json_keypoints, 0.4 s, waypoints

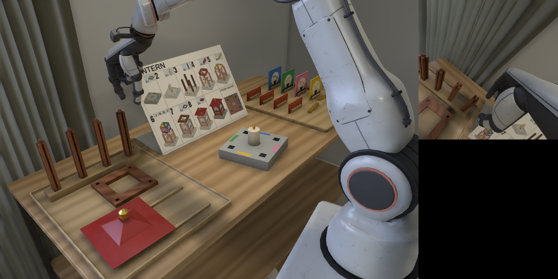R 777 -112 226, 0 1 -100, 100 -9 0, 29, tips 21 29 177, 22 98 178, 9 62 105, -14 57 94, -31 56 84. Base. Camera 38 517 585, 51 -71 -49, -83 -56 -6
{"arm": {"points": [777.2, -113.5, 345.7, 752.6, -110.1, 225.8, 801.5, -114.6, 225.7], "thumb": [21.4, 29.3, 176.7], "index": [21.6, 97.8, 178.1], "middle": [8.6, 61.5, 105.2], "ring": [-14.0, 57.1, 94.0], "little": [-30.6, 55.7, 84.5]}, "base": [0.0, 0.0, 0.000]}

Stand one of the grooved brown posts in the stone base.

{"arm": {"points": [797.0, -88.3, 343.5, 777.3, -84.3, 223.3, 818.8, -93.0, 223.7], "thumb": [21.4, 34.9, 176.7], "index": [21.7, 95.2, 178.2], "middle": [8.5, 61.7, 105.3], "ring": [-15.0, 57.1, 93.9], "little": [-30.5, 55.7, 84.3]}, "base": [0.2, 0.0, 0.000]}
